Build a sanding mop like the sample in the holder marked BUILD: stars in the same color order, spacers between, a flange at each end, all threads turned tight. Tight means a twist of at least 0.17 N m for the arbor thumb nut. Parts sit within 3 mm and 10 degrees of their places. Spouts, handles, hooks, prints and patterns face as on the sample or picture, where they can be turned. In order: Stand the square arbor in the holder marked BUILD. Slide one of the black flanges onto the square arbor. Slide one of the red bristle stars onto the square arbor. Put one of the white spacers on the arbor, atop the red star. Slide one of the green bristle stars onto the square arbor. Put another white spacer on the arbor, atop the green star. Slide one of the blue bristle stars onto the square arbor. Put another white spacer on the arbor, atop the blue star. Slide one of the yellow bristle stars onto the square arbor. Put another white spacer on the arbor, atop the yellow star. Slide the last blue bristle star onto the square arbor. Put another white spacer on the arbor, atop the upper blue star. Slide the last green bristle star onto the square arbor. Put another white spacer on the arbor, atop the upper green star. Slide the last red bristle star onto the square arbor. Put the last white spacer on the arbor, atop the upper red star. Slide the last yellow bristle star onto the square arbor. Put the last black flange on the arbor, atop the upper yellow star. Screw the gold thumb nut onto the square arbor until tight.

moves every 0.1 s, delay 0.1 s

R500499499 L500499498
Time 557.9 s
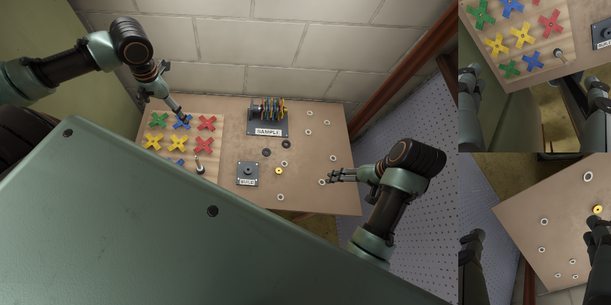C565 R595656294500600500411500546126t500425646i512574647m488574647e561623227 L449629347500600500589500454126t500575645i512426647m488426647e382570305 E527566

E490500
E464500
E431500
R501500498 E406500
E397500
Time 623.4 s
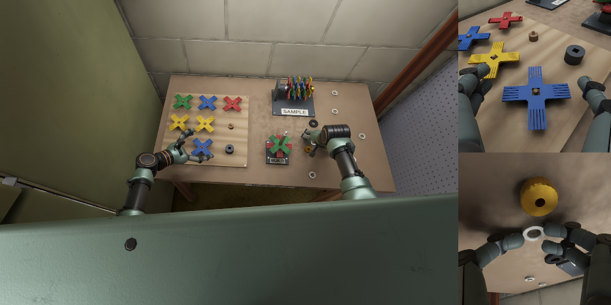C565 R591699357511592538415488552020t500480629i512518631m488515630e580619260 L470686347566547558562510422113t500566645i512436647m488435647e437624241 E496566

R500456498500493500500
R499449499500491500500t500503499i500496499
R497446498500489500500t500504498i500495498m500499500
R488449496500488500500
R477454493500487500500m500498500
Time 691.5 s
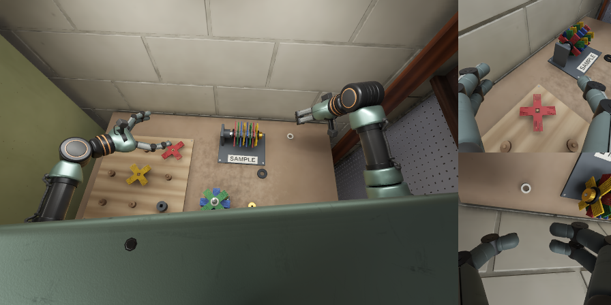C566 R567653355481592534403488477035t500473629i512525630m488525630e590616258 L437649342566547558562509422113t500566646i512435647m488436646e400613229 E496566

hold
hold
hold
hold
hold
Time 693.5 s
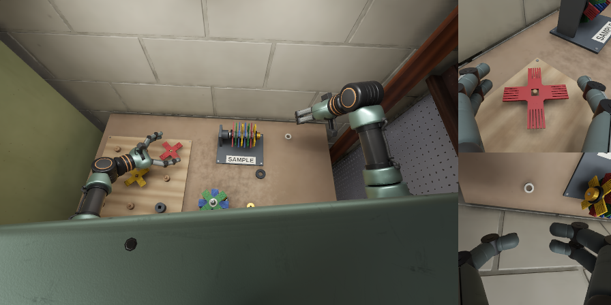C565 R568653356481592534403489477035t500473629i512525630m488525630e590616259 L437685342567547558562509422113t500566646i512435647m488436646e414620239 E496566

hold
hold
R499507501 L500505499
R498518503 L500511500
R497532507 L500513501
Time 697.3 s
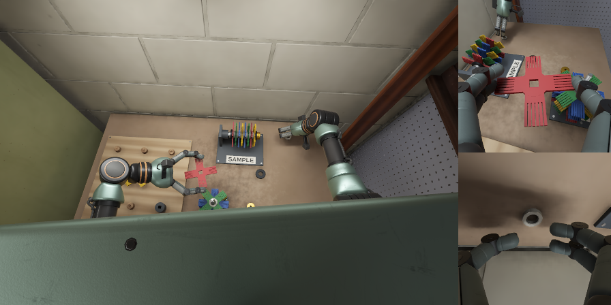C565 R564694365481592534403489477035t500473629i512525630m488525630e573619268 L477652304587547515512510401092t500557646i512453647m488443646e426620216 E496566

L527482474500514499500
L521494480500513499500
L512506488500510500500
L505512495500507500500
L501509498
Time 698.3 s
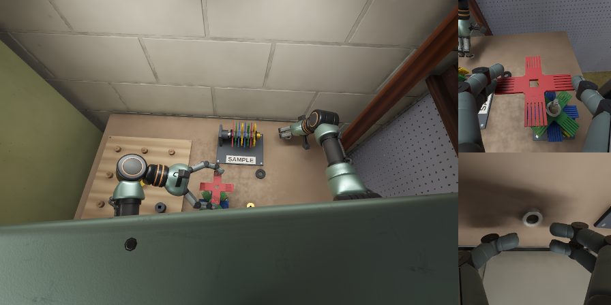C565 R563694365481592534403489477035t500473629i512525630m488525630e573619268 L488650293588547494489510401092t500557646i512453647m488443646e443622217 E496566

L491510481500502500500
L490514480500502500500
L493517486
L498518494
L500518499
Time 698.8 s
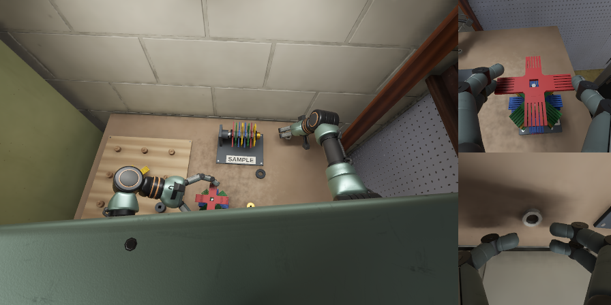C565 R564694365481592534403489477035t500473629i512525630m488525630e573619269 L484657286588547492486509401092t500557646i512453647m488443646e438620212 E496566

L500518500
L500517500
L500515499
L500508498
hold
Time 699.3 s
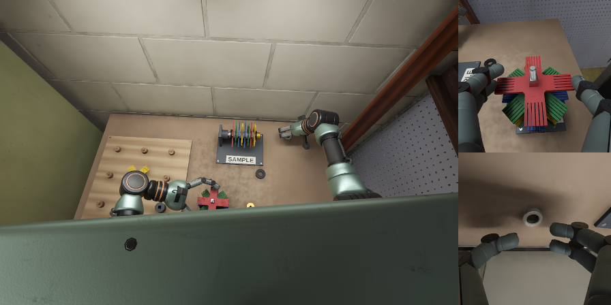C565 R564694365481592534403489477035t500473629i512525630m488525630e573619268 L484665285588547492486509401092t500557646i512453647m488443646e438620213 E496566

hold
hold
R500505499 L500501499t500496501m500507501
R500511499 L499502499t500499500m500500501
R500514500 Lt500502500i500498500m500498500
R500513499t500506500i500496500m500496500 L499499500t500503500i500497500m500497500
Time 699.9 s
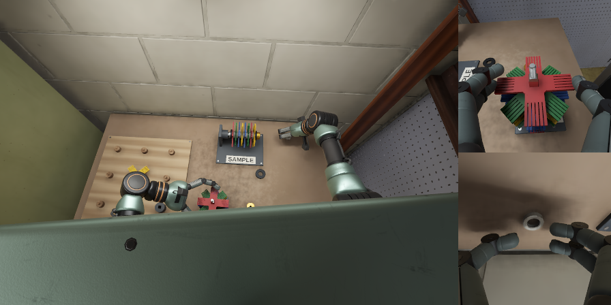C565 R564696365481592534403489477035t500473629i512525630m488525630e572619269 L485667285588547492486509401092t500558646i512453647m488443646e438620213 E496566

R500507499i500495500m500495500 L499492499t500504500i500495500m500497500
Rm500495500 L496484499500499500500t500507500i500487500m500493500
R499499499t500503500i500495500m500495500 L485478501500495500500t500506500i500485500
Ri500495500m500495500 L474477505500490500500i500488499m500497500
Rt500502500 L473484518500487500500
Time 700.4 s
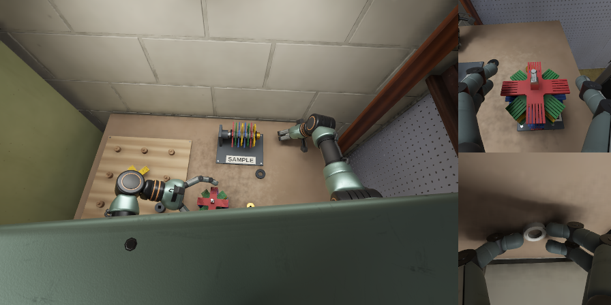C565 R563701365481592534403488477024t500479629i512520630m488520630e571619270 L481661286588547494489509401109t500565646i512442648m488435647e433620211 E496566

Rt500498500i500500501m500499500 L479495531500486499500
Rt500501499i500499499m500499499 L486503543501486499500
R501499500t500503497i500497498m500498498 L491508549501485500500i500499500
R501492499t500506497i500495497m500496498 L493510549500485501500
R500483496501499500500t500505498i500496498 L492510549500485501500
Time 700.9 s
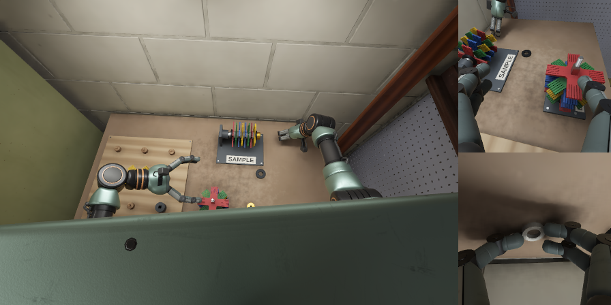C565 R564701365481592534403489477021t500479629i512518630m488516630e572619271 L471659305587547517514509401114t500566646i512436647m488435647e423620216 E496566

R495475487501495500500t500506498i500494498m500496499 L491509549501485500500
R490471476500490500500i500493498 L491510549501485500500
R486470468500486500500t500506498 L492510548500486501500
R484471462500484500500i500491497m500498500 L492509546500486501500
R483471458500482501500 L494506535500489501500
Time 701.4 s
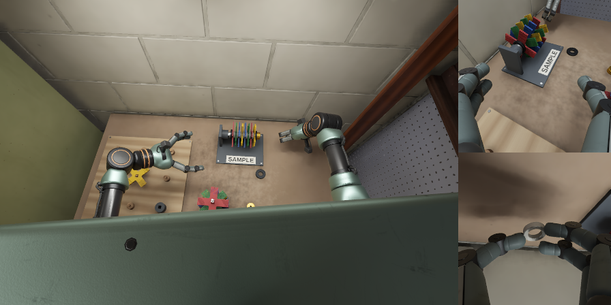C565 R560688357477592532407489465017t500481629i512519631m488512628e575621259 L467665332579547539540509409114t500566646i512435647m488435647e426623231 E496566

R482471459500482501500t500505498i500492497 L497503521500493500500
R482471458499482500500t500504498i500493497m500501501 L498501510
R482471458499482500500t500503499i500494498m500502501
R482471459500482501500t500502499i500495498
R482471459500482500500t500501499m500502501
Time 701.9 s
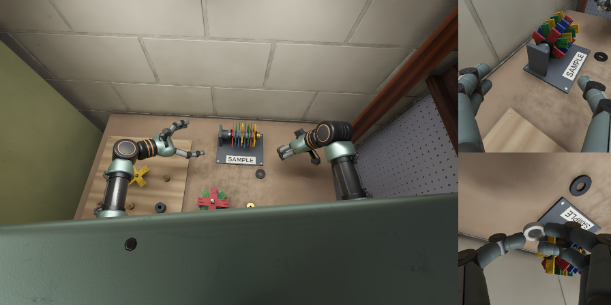C565 R550673334468592523423489437017t500481630i512518631m488511629e578621242 L465667344574547548550509414114t500566646i512435647m488435647e428623238 E496566

R482472460500482500500t500501499m500502501
R482472459499482500500i500496498
R482473461499483501500i500497499
R483474462499484501500
R488480471500487500500
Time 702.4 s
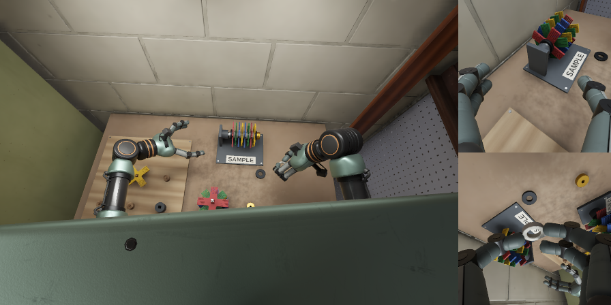C565 R541659315463592512445489417019t500480630i512517631m488513630e577620230 L465667344574547548550509414114t500566646i512435647m488435647e428623238 E496566

R492486481500491500500i500496498
R496493491t500503499
hold
hold
hold
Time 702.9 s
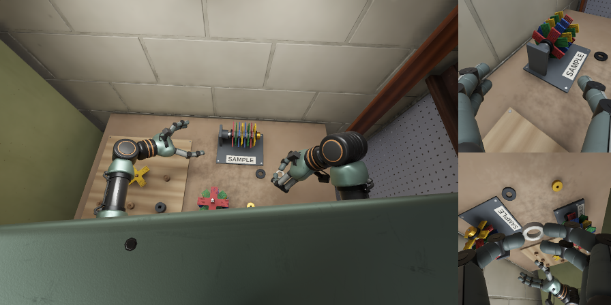C565 R537652304461592506460489409019t500480630i512517631m488513630e574620225 L465667344574547548550509414114t500566646i512435647m488435647e428623238 E496566

L500499499
B498507503
B493520509
B488534515
R493497496 B483545519
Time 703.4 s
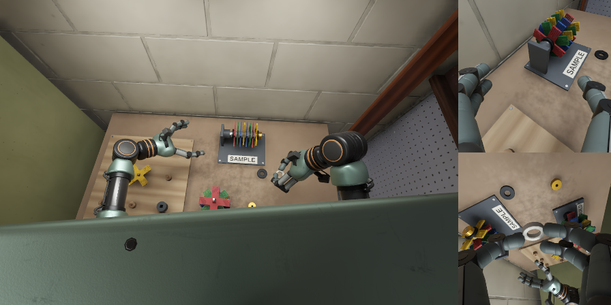C566 R536652303460592505460488409019t500480630i512517631m488513630e571620224 L463667343574548548550509414114t500566646i512435647m488435647e425623237 E496566

B480553523
B479555524
B480554524
B482549521
B485541518
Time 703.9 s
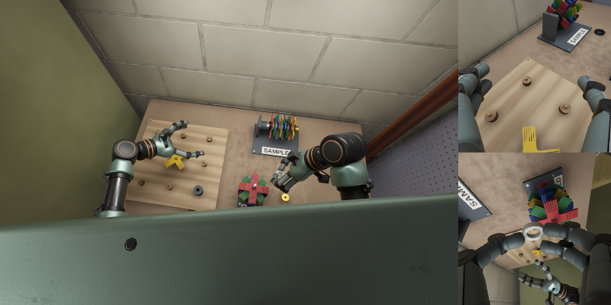C565 R537651304461592506460489409019t500480630i512517631m488513630e575620226 L465667344574547548550509414114t500566646i512435647m488435647e430623239 E496566

B489529513
B494516508
hold
hold
hold
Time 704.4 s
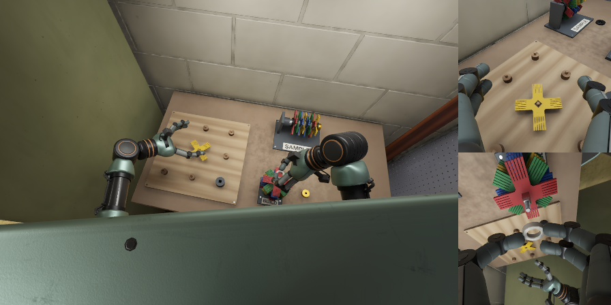C565 R538651304461592506460489409019t500480630i512517631m488513630e576620226 L466667344574547548550509414114t500566646i512435647m488435647e431624239 E496566

hold
hold
hold
hold
hold
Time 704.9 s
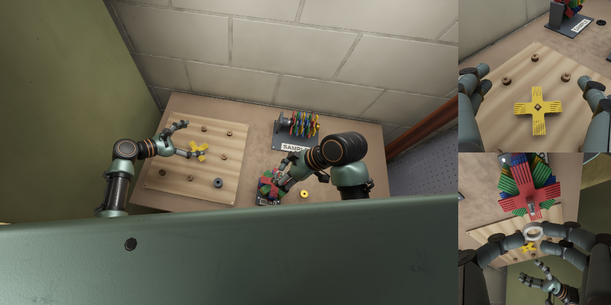C565 R537652304461592506460489409019t500480630i512517631m488513630e574620225 L465667344574547548550509414114t500566646i512435647m488435647e428623238 E496566

hold
hold
R501506498 L500507499
R502513497500499500500 L500517498
R502518497 L501530497
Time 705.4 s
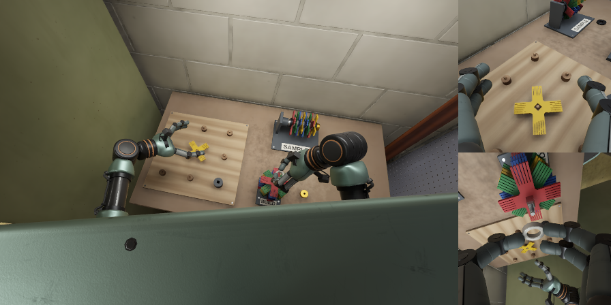C565 R537653304461592506460489409019t500480630i512517631m488513630e574620225 L465668344574547548550509414114t500566646i512435647m488435647e428623238 E496566

R501520498 L502539498501499500500
R500519499 L502534498
R500518499 L500523498
R500516499 L500511498
R500513498 L500503499
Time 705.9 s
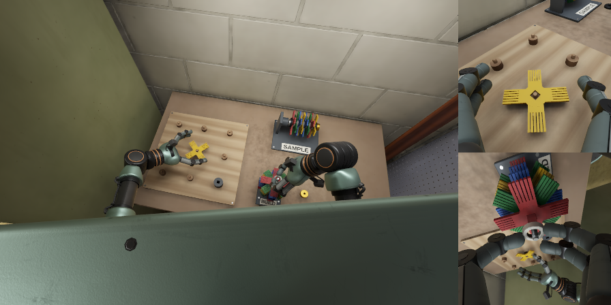C565 R537662303461592505461488409019t500480630i512517631m488513630e572619222 L465684343574547549551509414114t500566646i512435647m488435647e430623243 E496566

R500507498
hold
hold
hold
R500500500t500502499i500498500 L499505499500499500500
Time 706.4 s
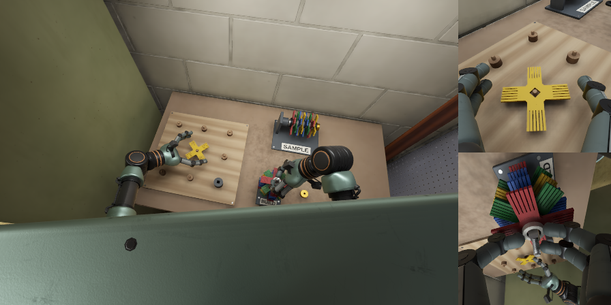C565 R537667303461592505461488409019t500480630i512517631m488513630e571619221 L465686343574547549551509414114t500566646i512435647m488435647e430623244 E496566

Rt500499500i500499500 L499511498
R500500499t500498500i500502500m500502500 L499513498
R500499499t500499500i500500499m500501500 L499512498500499500500t500496500i500504500m500504500
R500492499t500498500i500502500m500502500 L500507499t500488500i500512500m500512500
R500484499500502499500t500495500i500506500m500508500 L501502500m500512500
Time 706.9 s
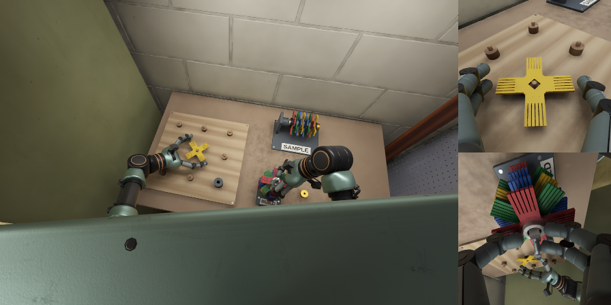C565 R537667303461592505461488409021t500479630i512518631m488514630e571619222 L465692343573547550552509415110t500564646i512437647m488437647e431623246 E496566

R500479499500506498500t500487500i500514500m500517500 Lt500491499i500511500m500512500
R499479500499510497500t500489500m500516501 Lt500504500i500499500m500501500
R500483508499514495500 Lt500501501i500499500m500504501
R500488518499516494500 Lt500496502i500501501m500505501
R501493525498517494500 Lt500492502i500504501m500505501
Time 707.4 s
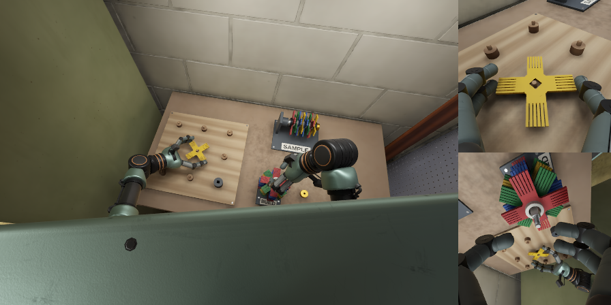C565 R537657306468594511445490417047t500467630i512531631m488531631e567620223 L465692343573547550552509415099t500561646i512445647m488444647e431623247 E496566

R501496528497517494500 Lt500490500i500508500m500509500
R502497530497518495500 Lt500490500
R502498529497517495500 Lm500511501
R502497529497517495500 Lt500491500i500504500m500513501
R501497528497517495500 Lm500514501
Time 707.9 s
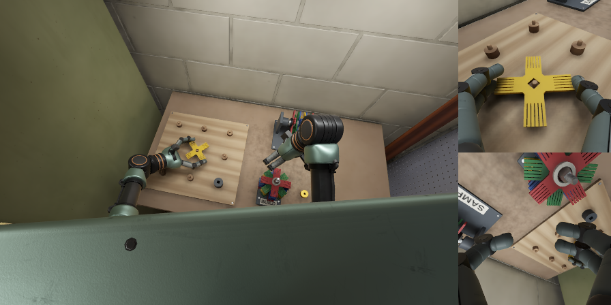C565 R538656322481597513421493439049t500466630i512532631m488532631e553624237 L465692343573547550552509415091t500557646i512453647m488443646e431623246 E496566

R502497528497517495500
R502497529496517495500
R502497529496517496500
R502497530496518497500 L500498499
R502497530495518497500 L500492499
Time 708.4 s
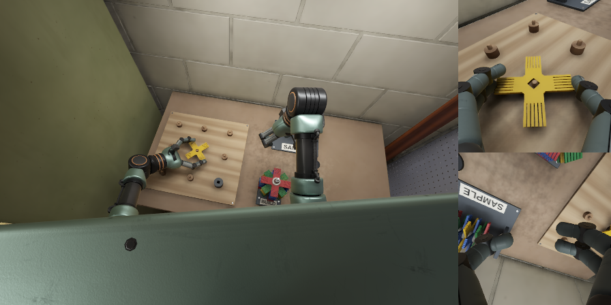C565 R540655338493599510405497468049t500466630i512532631m488532631e546623255 L465692343573547550552509415090t500556646i512456647m488443646e431623246 E496566

R502497529495517497500 L501484499
R502497528495516497500 L507473499500502500500
R502497526496515498500 L514464499500503500500
R502497520497512499500 L521457499500504500500
R502498512498508499500 L524457499500505500500
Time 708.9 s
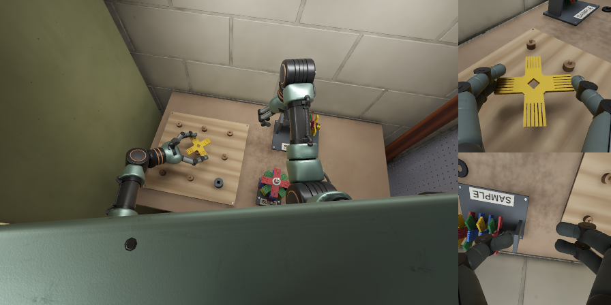C566 R541654353500600502400500498049t500466630i512532631m488532631e546618274 L469679343574547548550509414090t500556646i512456647m488443646e432624241 E496566

R502498505 L526456500500506500500
R501499501500501500500 L526457499500506499500
L525457499500505499500
L523460500500505500500
L518470500501504500500
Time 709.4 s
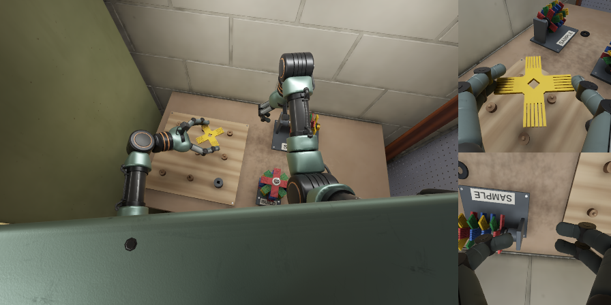C565 R541654356501600500400501504049t500466630i512532631m488532631e547616279 L482657342578547540541509409090t500556646i512456647m488443646e441624239 E496566

L511480499
L505491499500501499500
L501496499
hold
hold
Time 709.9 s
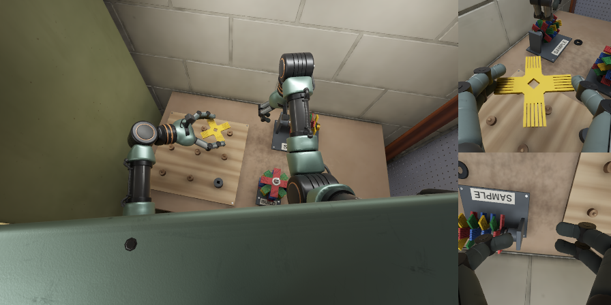C565 R541654355501600500400501503049t500466630i512532631m488532631e547616279 L486650343580547538538509408090t500556646i512456647m488443646e446624241 E496566

hold
B497495502
B491485505
L502499498 B484474508
R505498496 B478465511
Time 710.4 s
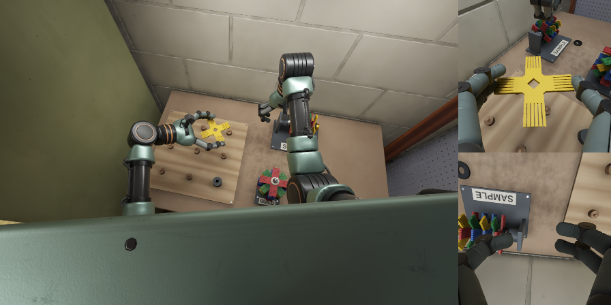C566 R542654355501600500400501503049t500466630i512532631m488532631e548616278 L487650342580546538538508408090t500556646i512456647m488443646e447624241 E496566

B473456514
B469450516
B468447517
B466444519
B466443519
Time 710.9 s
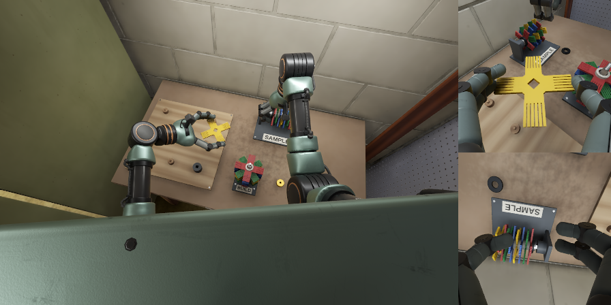C565 R541653355501600500400501503049t500466630i512532631m488532631e544616280 L487650343580547538538509408090t500556646i512456647m488443646e443624243 E496566

B468447517
B472452515
B474458514
B479465512
B485475509
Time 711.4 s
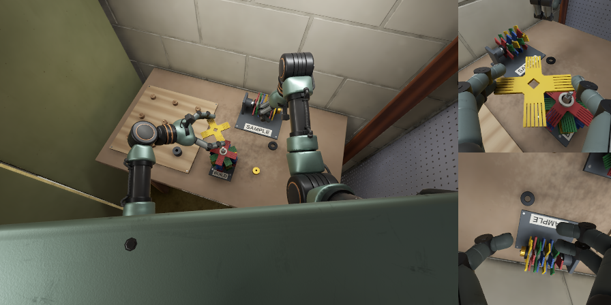C565 R540654356500600500400500503049t500466630i512532631m488532631e544616280 L486650343580547538538509408090t500556646i512456647m488443646e443624243 E496566

B491485505
hold
hold
R497507500 L498503492 B500500500
R499517499 L500506482
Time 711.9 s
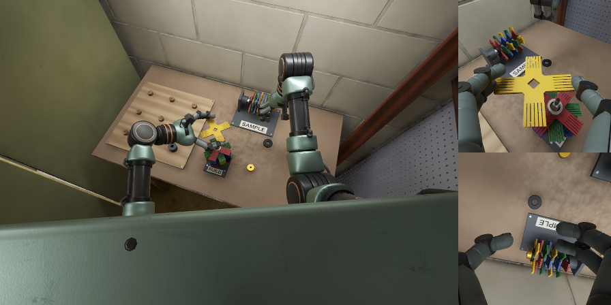C565 R541654356501600500400501503049t500466630i512532631m488532631e546616279 L486650343580547538538509408090t500556646i512456647m488443646e446624241 E496566

R503532497 L504511475
R503543496 L505514476501501500500
R501549498 L503518486
R499553500 L499521496
R498552501 L498519500
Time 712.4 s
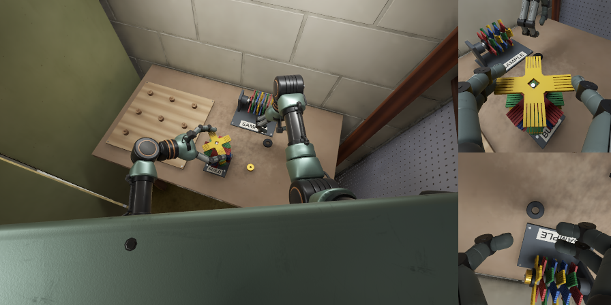C565 R541675356501600499400501503049t500466630i512532631m488532631e547617277 L487658334580546538538510408090t500556646i512456647m488443646e446624233 E496566

R499548500 L499515500
R500536498 L500508499
R501523498
R501510499
R500502499
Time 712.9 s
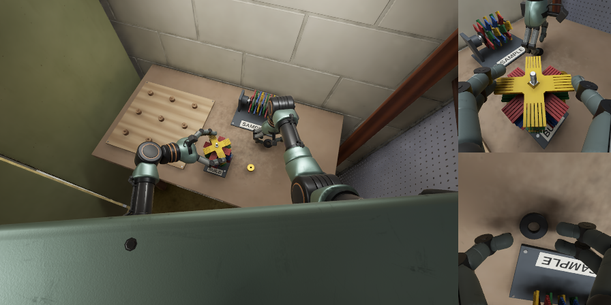C566 R541695355501600499400501503049t500466630i512532631m488532631e549616278 L487663334580546537538509408090t500556646i512456647m488443646e446624233 E496566

hold
hold
R501505499 L500501499t500494501m500511501
R502511499501499501500 Lt500498500m500504500
R502514499 L500501499t500501500i500499500m500499500
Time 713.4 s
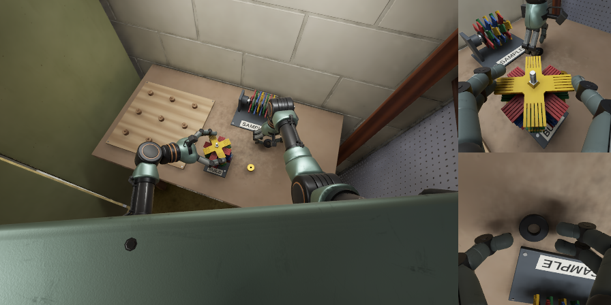C565 R541697355501600500400501503049t500466630i512532631m488532631e549616279 L487664334580547537538509408091t500557646i512456647m488443646e446624233 E496566

R501512498t500504500i500496500m500496500 L500499499t500502500i500497500m500498500
R500507499t500511500i500489500m500489500 L500492499t500503500i500496500m500497500
R499501500t500502499i500498499m500499499 L500484499t500504500i500495500m500496500
R499499499t500504498i500496499m500497499 L500472499t500509500i500482500m500491500
Rt500503498i500498499m500498499 L500464498t500506500m500494501
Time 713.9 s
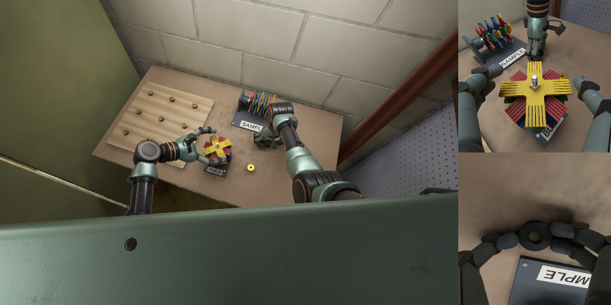C565 R541702355500600501400500502036t500473630i512526631m488526631e550616280 L487661334580547538538509408097t500560646i512452647m488439646e446624233 E496566

L501468499i500487499m500498500
L501479499
Ri500498500 L500489500m500502500
R500498499t500502500m500498500
R500491499
